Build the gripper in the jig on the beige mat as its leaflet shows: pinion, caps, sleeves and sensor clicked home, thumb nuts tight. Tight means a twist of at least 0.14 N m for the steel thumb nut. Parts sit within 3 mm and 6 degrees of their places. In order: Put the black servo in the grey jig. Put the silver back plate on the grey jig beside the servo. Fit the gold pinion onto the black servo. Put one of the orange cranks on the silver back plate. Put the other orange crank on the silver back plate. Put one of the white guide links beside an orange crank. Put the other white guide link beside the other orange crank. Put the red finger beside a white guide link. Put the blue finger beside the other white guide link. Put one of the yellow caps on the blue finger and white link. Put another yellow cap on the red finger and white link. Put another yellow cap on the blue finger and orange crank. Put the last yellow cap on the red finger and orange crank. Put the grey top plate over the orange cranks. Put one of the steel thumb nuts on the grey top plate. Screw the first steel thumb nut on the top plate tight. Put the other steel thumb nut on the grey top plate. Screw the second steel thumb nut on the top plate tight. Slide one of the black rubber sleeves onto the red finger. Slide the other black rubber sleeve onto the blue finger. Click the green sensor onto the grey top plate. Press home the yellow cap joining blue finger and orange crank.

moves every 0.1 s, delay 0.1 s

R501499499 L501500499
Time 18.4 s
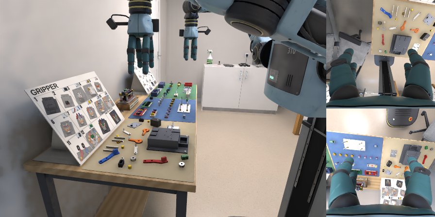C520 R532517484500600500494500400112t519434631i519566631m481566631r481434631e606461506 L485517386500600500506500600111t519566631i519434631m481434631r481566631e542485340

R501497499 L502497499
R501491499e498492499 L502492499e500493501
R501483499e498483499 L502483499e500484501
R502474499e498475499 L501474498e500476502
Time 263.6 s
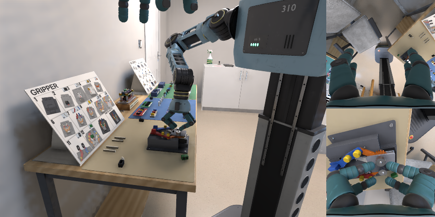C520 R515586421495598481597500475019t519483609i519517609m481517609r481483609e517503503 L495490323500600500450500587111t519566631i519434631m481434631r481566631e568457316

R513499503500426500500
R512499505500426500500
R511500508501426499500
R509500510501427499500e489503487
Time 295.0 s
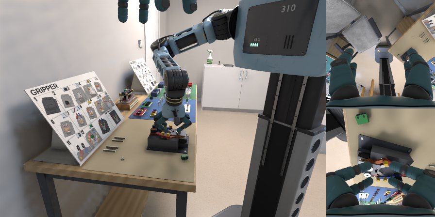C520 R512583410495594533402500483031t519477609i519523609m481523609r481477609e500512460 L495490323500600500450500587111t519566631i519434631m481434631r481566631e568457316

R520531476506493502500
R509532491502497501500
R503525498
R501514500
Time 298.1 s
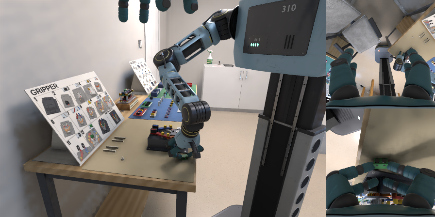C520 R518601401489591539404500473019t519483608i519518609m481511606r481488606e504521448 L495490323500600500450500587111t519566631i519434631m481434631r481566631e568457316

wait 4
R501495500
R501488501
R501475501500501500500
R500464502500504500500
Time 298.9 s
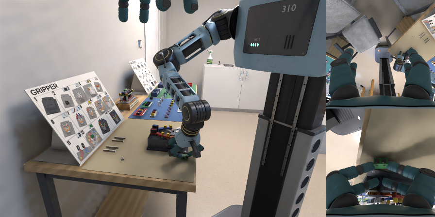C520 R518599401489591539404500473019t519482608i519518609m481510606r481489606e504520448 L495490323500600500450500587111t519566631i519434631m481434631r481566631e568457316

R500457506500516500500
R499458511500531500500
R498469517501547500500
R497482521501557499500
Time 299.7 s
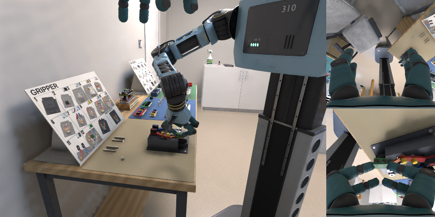C520 R517582411525592531422500563019t519482608i519518609m481510606r481489606e503515471 L495490323500600500450500587111t519566631i519434631m481434631r481566631e568457316

R498500526500564499500
R499500525500561499500
R499501523500554499500
R500503518500545500500
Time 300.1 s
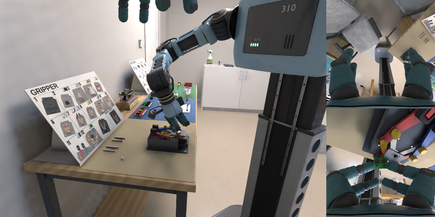C520 R517582419540591506485500599019t519483608i519518609m481510606r481489606e509509490 L495490323500600500450500587111t519566631i519434631m481434631r481566631e568457316

R500506512500529500500
R501509506500516500500
R501508502
hold
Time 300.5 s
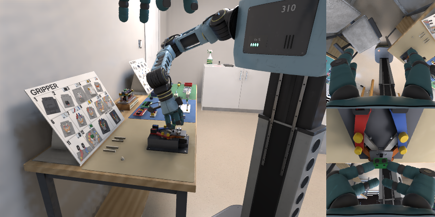C520 R516584423540591492519500598019t519483608i519518609m481510606r481489606e512506496 L495490323500600500450500587111t519566631i519434631m481434631r481566631e568457316

hold
hold
hold
hold
hold
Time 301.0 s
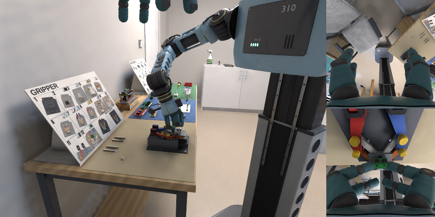C520 R516585423540591492520500598019t519483608i519518609m481510606r481489606e513506496 L495490323500600500450500587111t519566631i519434631m481434631r481566631e568457316

hold
hold
R501499499
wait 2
R502500499501501499500
hold
R502501500
R501502500
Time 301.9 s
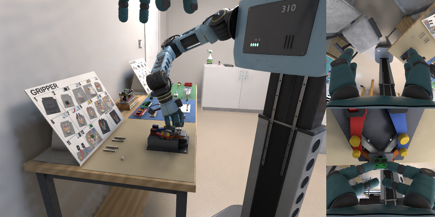C520 R517585423541591492521499598019t519483608i519518609m481510606r481489606e512507496 L495490323500600500450500587111t519566631i519434631m481434631r481566631e568457316

R501503500
R501503500
hold
hold
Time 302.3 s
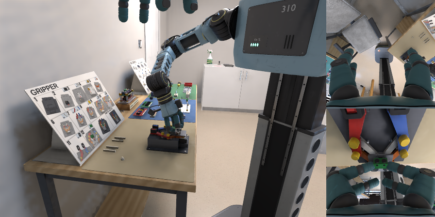C520 R517586423541591492521499598019t519483608i519518609m481510606r481489606e512507496 L495490323500600500450500587111t519566631i519434631m481434631r481566631e568457316

hold
R501501500
R501502500
R501504500
R502504499
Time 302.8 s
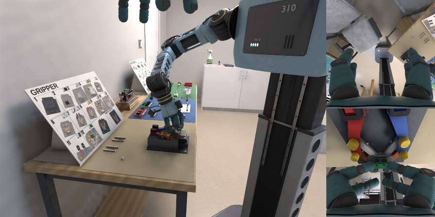C520 R517587423541591492521499598019t519483608i519518609m481510606r481489606e512508496 L495490323500600500450500587111t519566631i519434631m481434631r481566631e568457316

R502503499
hold
R501499500
R501496500
hold
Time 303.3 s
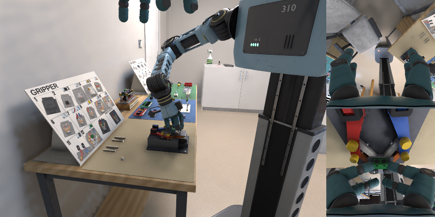C520 R517588423540591492521499598019t519483608i519518609m481510606r481489606e512508495 L495490323500600500450500587111t519566631i519434631m481434631r481566631e568457316

hold
hold
hold
hold
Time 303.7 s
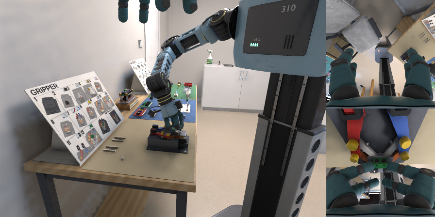C520 R517587423541591492521499598019t519482609i519518609m481510606r481489606e512508496 L495490323500600500450500587111t519566631i519434631m481434631r481566631e568457316

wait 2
R501499499500500499500
R501499499500499498500t500503499i500495497
R501498499t500501500i500498499
Rt500499500i500501500m500501500r500499500
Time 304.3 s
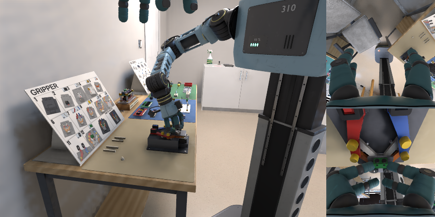C520 R517587423542590492520499598019t519482609i519518609m481510606r481489606e512508495 L495490323500600500450500587111t519566631i519434631m481434631r481566631e568457316

Rt500497500i500503500m500503500r500497500
R502498499t500495499i500505499m500506500r500494500
Rt500494500i500505500m500510502r500491502
Rt500498500i500503500r500492503
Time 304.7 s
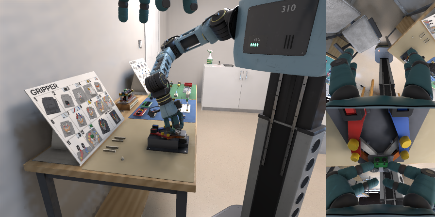C520 R517587422543590492520499598027t519478609i519522609m481514606r481486606e512508495 L495490323500600500450500587111t519566631i519434631m481434631r481566631e568457316

Ri500501500m500507502r500494502
R501499500i500499500m500504502r500496502
R501496500
R501491500t500496502i500503502m500505503r500494503
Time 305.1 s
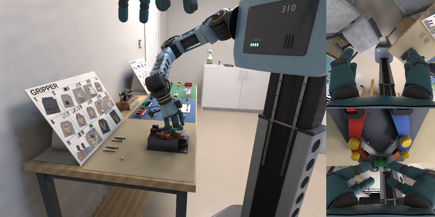C520 R517586422543590492520499598030t519477609i519523609m481522608r481479608e512508495 L495490323500600500450500587111t519566631i519434631m481434631r481566631e568457316

R501481500t500487510i500515511m500516511r500484511
R502471500
R502461500t500489508m500512508r500488508
R502454500t500495503
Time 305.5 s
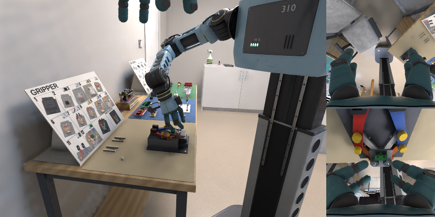C520 R517581423542590492520499598050t519467617i519533617m481533617r481467617e512506496 L495490323500600500450500587111t519566631i519434631m481434631r481566631e568457316

R501455500500500499500
R501460500
R502470499
R502480500
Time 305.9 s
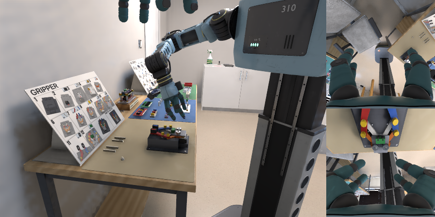C520 R517567423542590492520499598059t519462620i519538620m481538620r481462620e512500499 L495490323500600500450500587111t519566631i519434631m481434631r481566631e568457316

R502489500
hold
hold
hold
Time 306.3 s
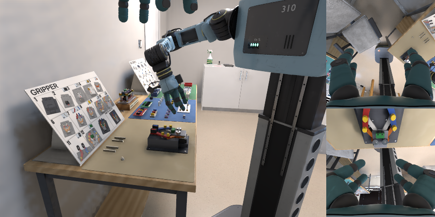C520 R517562423543590492520499598060t519462620i519538620m481538620r481462620e513499500 L495490323500600500450500587111t519566631i519434631m481434631r481566631e568457316

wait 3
R500503502500500501500t500512490i500488490m500487490r500513490
R500507505500500503500
R498514511501499506500t500511491i500489491m500489491r500511491
R497521516501498509500t500508496i500492495m500492495r500508495
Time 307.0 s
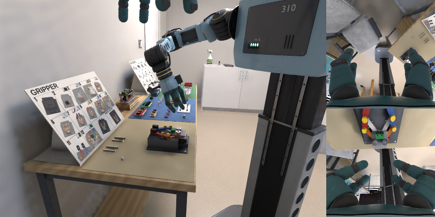C520 R516563424541591492520499598039t519473612i519528613m481527612r481473613e513498501 L495490323500600500450500587111t519566631i519434631m481434631r481566631e568457316

R496530522502498511500t500509499i500491498m500491498r500509498
R495537524502498512500t500500499i500499499m500499499r500501499
R497539519501498509500t500503498i500496497m500495497r500504497
R498537512501499506500t500501499i500498499m500499499r500502499
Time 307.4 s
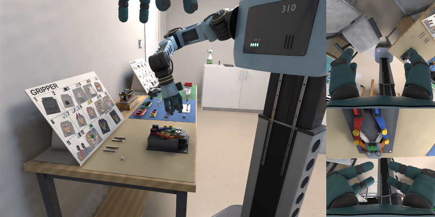C520 R514574431531595495518500598026t519479609i519521610m481521609r481479610e516497504 L495490323500600500450500587111t519566631i519434631m481434631r481566631e568457316

R500528505t500505499i500495498m500495498r500505498
R501519501500500502500t500505499i500494498m500494498r500506498
R501510500t500502501i500497501m500498501r500502501
Rt500501500i500499500m500499500r500501500
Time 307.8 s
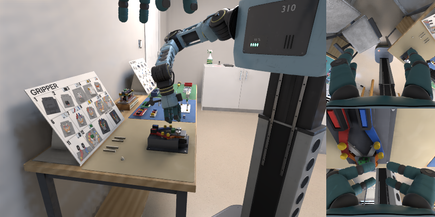C520 R514583433528596495517500599017t519484608i519517607m481516607r481484607e516500503 L495490323500600500450500587111t519566631i519434631m481434631r481566631e568457316

Rt500499502i500501502m500502502r500498502
Rt500500501m500501501r500500501
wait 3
R502503499
R502507500
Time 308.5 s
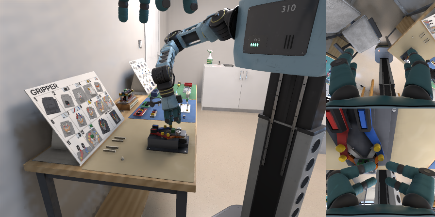C520 R514584433527596495517500599017t519484609i519517609m481517609r481484609e516500503 L495490323500600500450500587111t519566631i519434631m481434631r481566631e568457316

R501510500
R501510500
R501507500
hold
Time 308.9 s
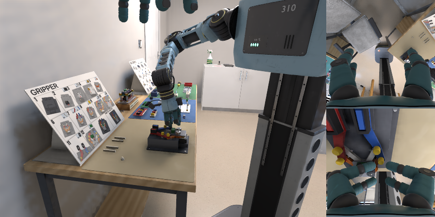C520 R514587433527596495517500599017t519484609i519517609m481517609r481484609e516501503 L495490323500600500450500587111t519566631i519434631m481434631r481566631e568457316

hold
Rt500505500i500495500m500495500r500505500
hold
Rt500505500i500495500r500505500
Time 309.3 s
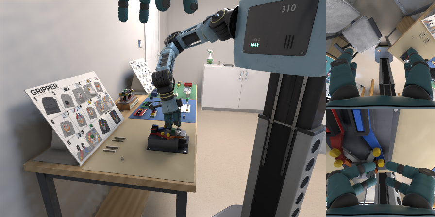C520 R514588433527596495517500599013t519486609i519515609m481515609r481486609e516502502 L495490323500600500450500587111t519566631i519434631m481434631r481566631e568457316

Rt500501499r500502500
Rt500501499i500497498m500498499r500502499
hold
Rt500503499i500497498m500498499r500502499
